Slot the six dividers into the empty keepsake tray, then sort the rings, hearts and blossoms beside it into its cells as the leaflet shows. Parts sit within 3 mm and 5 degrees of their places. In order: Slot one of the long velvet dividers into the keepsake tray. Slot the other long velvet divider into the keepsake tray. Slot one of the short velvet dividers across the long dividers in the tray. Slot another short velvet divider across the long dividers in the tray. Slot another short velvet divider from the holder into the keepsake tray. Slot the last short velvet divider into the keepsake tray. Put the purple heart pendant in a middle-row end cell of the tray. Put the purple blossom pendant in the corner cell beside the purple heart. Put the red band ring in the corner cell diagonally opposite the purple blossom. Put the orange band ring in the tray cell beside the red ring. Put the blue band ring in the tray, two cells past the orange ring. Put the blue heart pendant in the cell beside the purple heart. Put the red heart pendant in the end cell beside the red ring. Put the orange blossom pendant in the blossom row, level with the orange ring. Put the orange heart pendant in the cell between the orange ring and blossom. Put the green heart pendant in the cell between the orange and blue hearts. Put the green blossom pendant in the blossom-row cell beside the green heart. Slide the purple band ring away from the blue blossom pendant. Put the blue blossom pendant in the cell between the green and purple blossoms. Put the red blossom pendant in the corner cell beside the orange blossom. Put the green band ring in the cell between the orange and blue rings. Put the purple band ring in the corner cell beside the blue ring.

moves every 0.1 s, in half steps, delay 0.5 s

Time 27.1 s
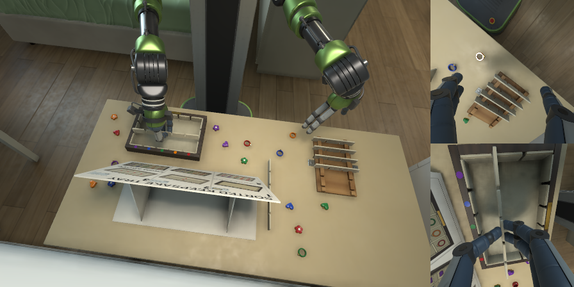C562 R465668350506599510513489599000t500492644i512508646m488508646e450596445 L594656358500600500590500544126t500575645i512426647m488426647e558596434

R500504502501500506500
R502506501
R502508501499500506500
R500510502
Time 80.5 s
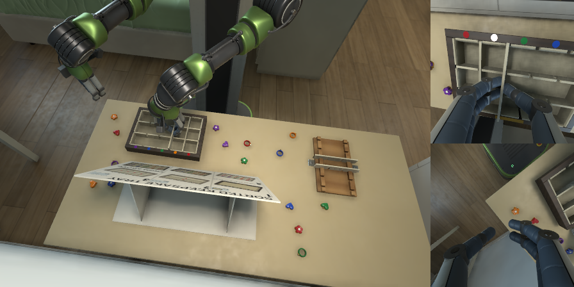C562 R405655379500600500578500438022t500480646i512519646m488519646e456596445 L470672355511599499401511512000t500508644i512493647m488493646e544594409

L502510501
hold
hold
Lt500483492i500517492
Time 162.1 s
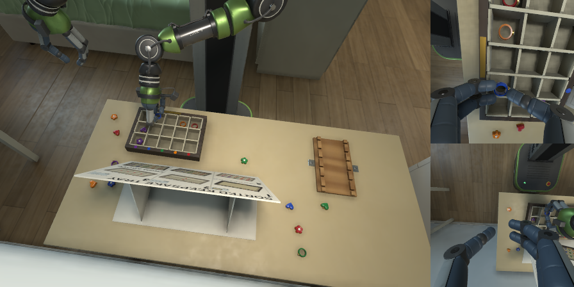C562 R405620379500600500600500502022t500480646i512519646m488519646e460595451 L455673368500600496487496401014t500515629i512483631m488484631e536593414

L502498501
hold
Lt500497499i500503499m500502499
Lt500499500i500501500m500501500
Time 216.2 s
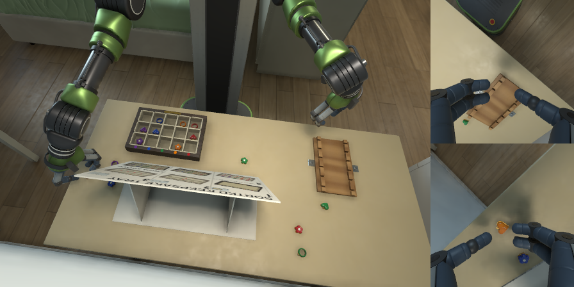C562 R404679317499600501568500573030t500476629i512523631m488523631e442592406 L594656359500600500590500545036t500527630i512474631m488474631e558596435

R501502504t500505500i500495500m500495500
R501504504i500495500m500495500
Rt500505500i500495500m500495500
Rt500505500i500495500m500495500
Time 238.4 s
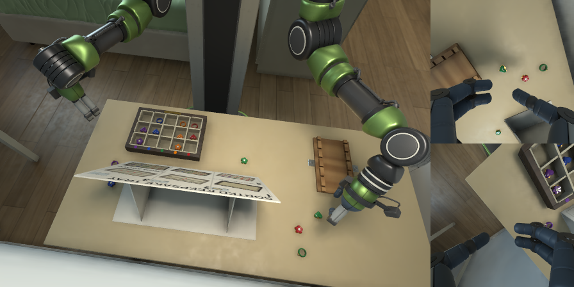C562 R404655360500600500578500437036t500472630i512526631m488526631e455602426 L584655289500600500435500424030t500524629i512477631m488477630e566601383

R499530502e500532498 L500528502e500530498
R500546500e500546498 L498546500e500546500
R500554500e500552500 L498554500e500550500
R500552502e500550500 L500552502e500550500
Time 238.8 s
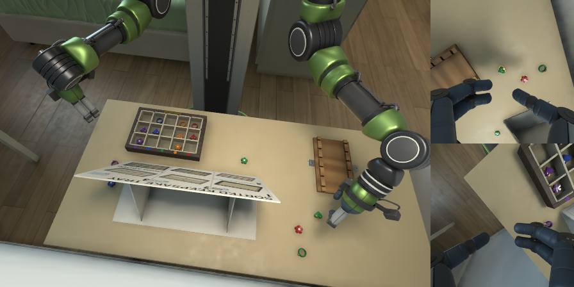C562 R403655359500600500578500437036t500472630i512526631m488526631e455602426 L584655288500600500435500424030t500524629i512477631m488477630e566601383

R500540502e500546500 L501540504e500546500
R501522504e500530500 Le500530500
hold
hold
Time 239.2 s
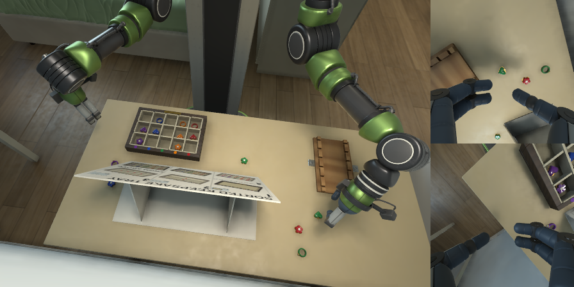C562 R403660360500600500578500437036t500472630i512526631m488526631e455607426 L584660288500600500435500424030t500524629i512477631m488477630e567605383

R498500500
hold
L500500500
L500504500
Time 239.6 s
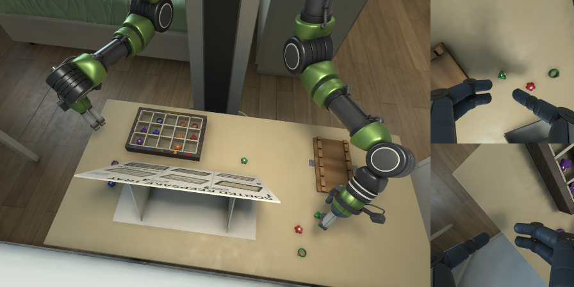C562 R404668359500600500578500437036t500472630i512526631m488526631e455615426 L584668288500600500435500424030t500524629i512477631m488477630e566613383

L500522502
L499544504
L499556504
L500554502
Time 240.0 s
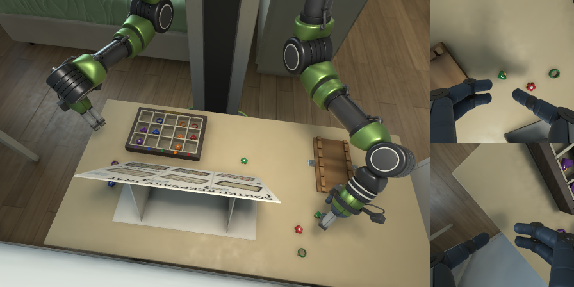C562 R403668359500600500578500437036t500472630i512526631m488526631e455615426 L584667288500600500435500424030t500524629i512477631m488477630e566613383

L500536502
hold
hold
L499500502
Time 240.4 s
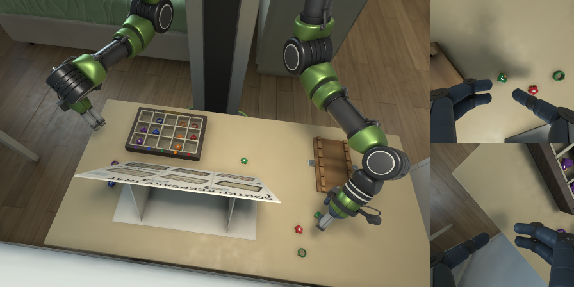C562 R403668359500600500578500437036t500472630i512526631m488526631e455615426 L584672288500600500435500424030t500524629i512477631m488477630e567613383

hold
hold
hold
hold
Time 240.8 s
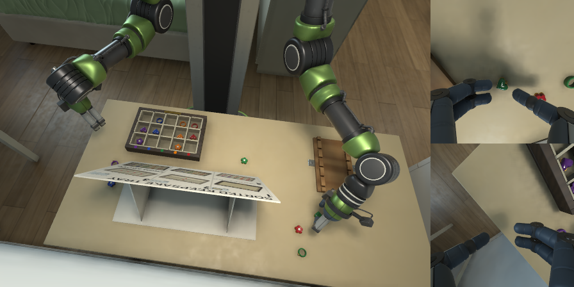C562 R403668359500600500578500437036t500472630i512526631m488526631e455615426 L584679288500600500435500424030t500524629i512477631m488477630e567613382

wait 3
L500494502500490500500
L500492502500476500500
L500492502500460500500
L500494502500448500500
L500496502500444500500
L500500502500444500500
L500502500500454500500
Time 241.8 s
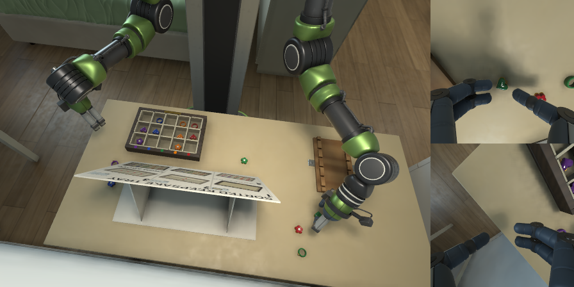C562 R403668359500600500578500437036t500472630i512526631m488526631e455615426 L584679288500600500436500423030t500524629i512477631m488477630e567613383

L500504500500466500500
hold
L499502502500492500500
hold
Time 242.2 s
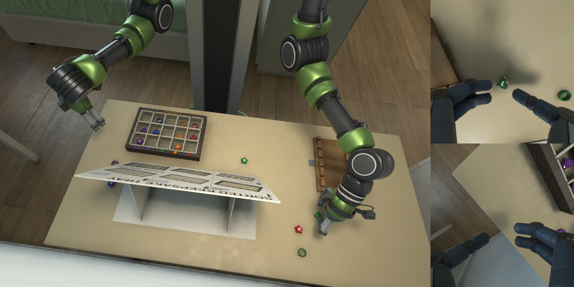C562 R403668359500600500578500437036t500472630i512526631m488526631e455615426 L584678288500600501460500409030t500524629i512477631m488477630e565614386

hold
L500498502
hold
hold
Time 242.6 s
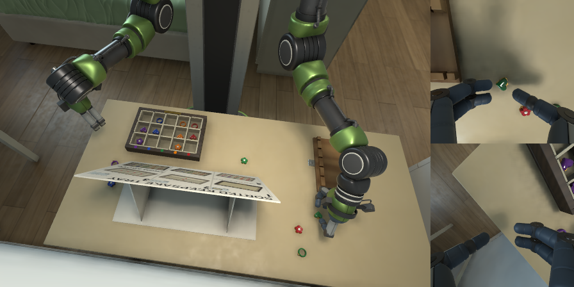C562 R403668359500600500578500437036t500472630i512526631m488526631e455615426 L584678288499600501482501402030t500524629i512477631m488477630e564614388

L500508502498500499500t500495500i500505500m500505500
L500516500
L500522500t500495500i500505500m500505500
L500518500t500495500i500505500m500505500
L500514502500502500500t500495500i500505500m500505500
L500508502t500495500i500505500m500505500
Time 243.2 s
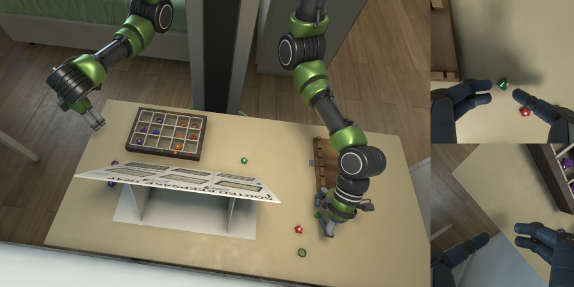C562 R403668359500600500578500437036t500472630i512526631m488526631e455615426 L584678288499600501483501402030t500524629i512477631m488477630e564614388

L500504502t500495500i500505500m500505500
Lt500495500i500505500m500505500
Lt500495500i500505500m500505500
Lt500499500i500501500m500501500
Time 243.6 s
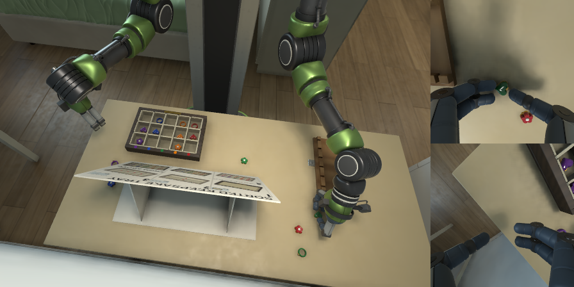C562 R403668359500600500578500437036t500472630i512526631m488526631e455615426 L584682288500600500483500402017t500517629i512483631m488483630e564614388

Lt500498498i500502498m500502498
Lt500496497i500503498m500503498
Li500503498
Li500504498
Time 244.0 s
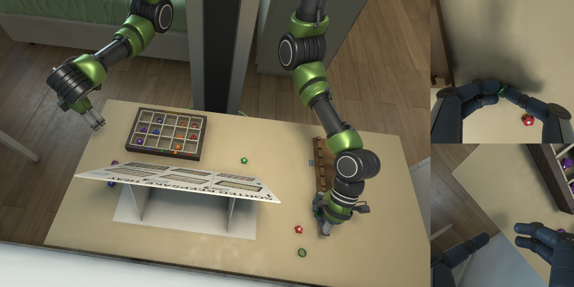C562 R403668359500600500578500437036t500472630i512526631m488526631e455615426 L584683288500600500482500402007t500512630i512488631m488488631e564614388

hold
hold
hold
hold
L500500502
